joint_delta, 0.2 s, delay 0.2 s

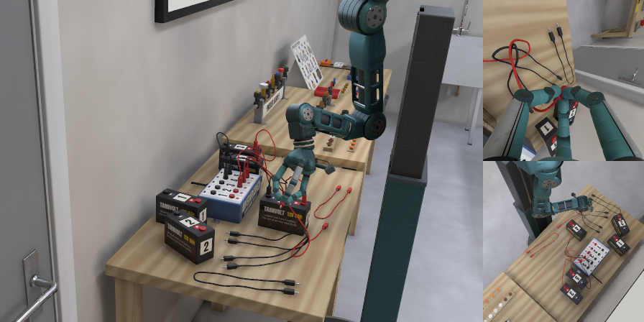R joints -45 -20 129 21 -111 0, 199 243 186, 19 66 -73, 64 48 60, 6, tips 0 -14 151, 6 3 151, -12 7 151. Torso joints 841. Base. Camera -56 1632 888, 25 -89 -39, -95 -30 6

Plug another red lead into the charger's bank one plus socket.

R605511507558503619494t499509496i499499500m510489493 B500500500
